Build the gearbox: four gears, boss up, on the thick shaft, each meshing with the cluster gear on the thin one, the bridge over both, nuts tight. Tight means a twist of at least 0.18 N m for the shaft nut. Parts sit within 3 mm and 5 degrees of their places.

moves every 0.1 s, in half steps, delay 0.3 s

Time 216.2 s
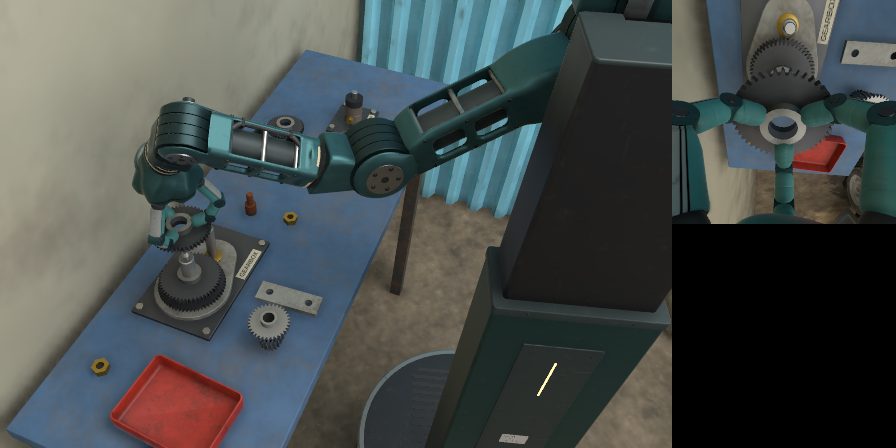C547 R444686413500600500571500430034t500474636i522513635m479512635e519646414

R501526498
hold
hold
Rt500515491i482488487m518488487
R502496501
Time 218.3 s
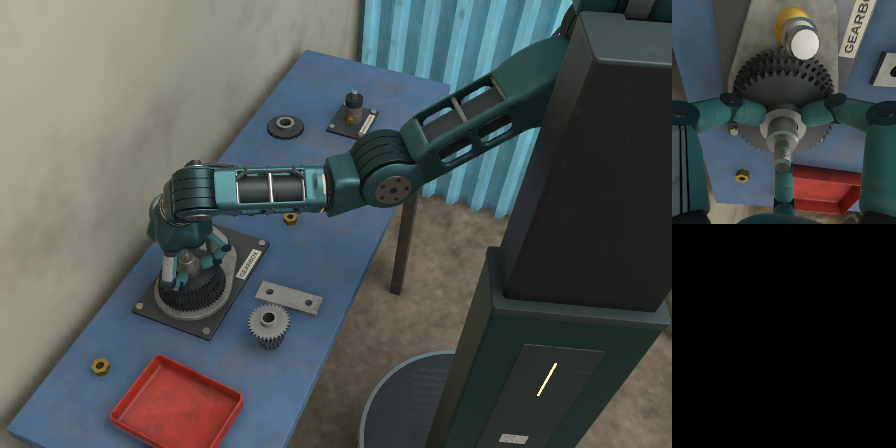C547 R444709413500600500571500430034t500474636i522513636m479512636e522651415

R500496500t500499500i501501500m499501500
R500494500t500498500i501501500m498501500
R500482500t500498500i502501499m498501499
R500462500t500495500i504502499m495503499
R502432501t500496500m495503500
R503408505i503502500
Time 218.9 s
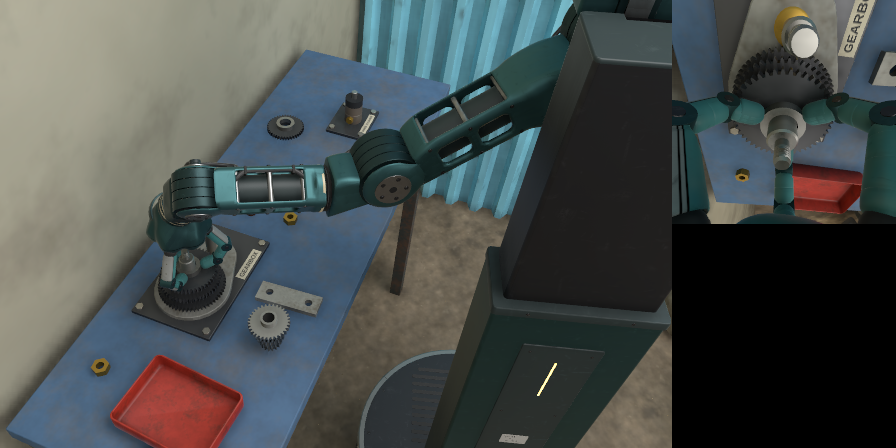C547 R444708413500600500571500430038t500471636i524514636m477513636e522651415

R507400523i502501501
R512410546500504500500
R522446574500508500500
R529486595500512497500t500501500
R531518605500516497500
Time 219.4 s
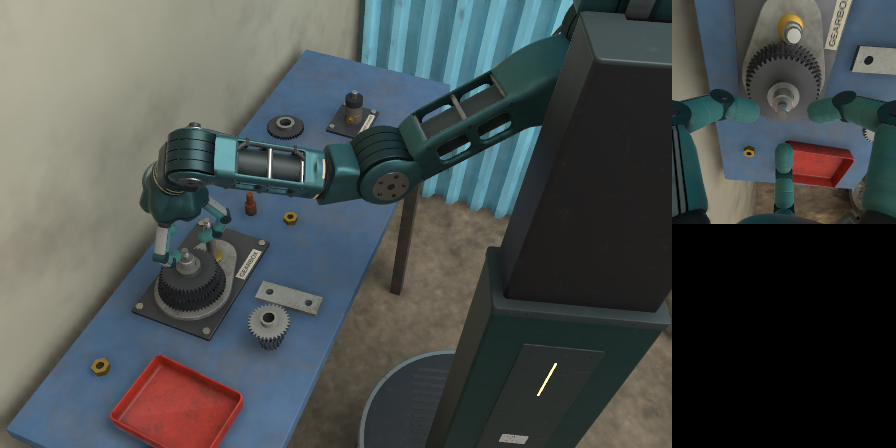C547 R445688416499600500571500430048t500467636i528516636m472516636e520649417

R530528606501516498500
R530534603501516498500
R530534603500516500500
R531532602500516500500
R531532602500516500500
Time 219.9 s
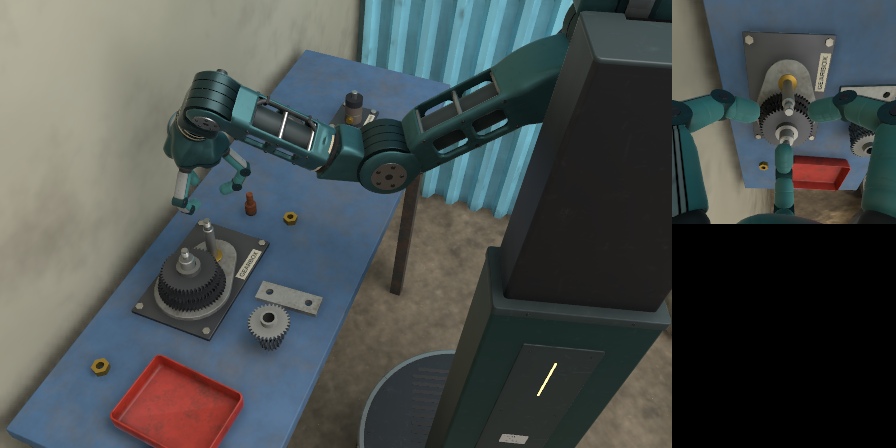C547 R452687440500600500562500422048t500468636i528516636m472516636e524657430

R530532603501516498500
R530534603503516500500
R530534601502516501500
R530532601500516500500
R530532603500516500500
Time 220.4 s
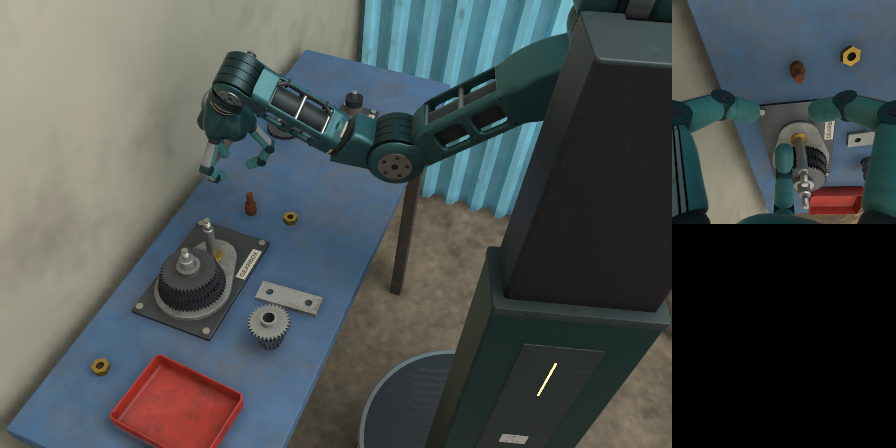C547 R460696467500600500551500414048t500468636i528516636m472516636e530662442

R530532603500516500500
R530534603502516501500
R530532603502516501500
R531532602502516501500
R531530602500516500500
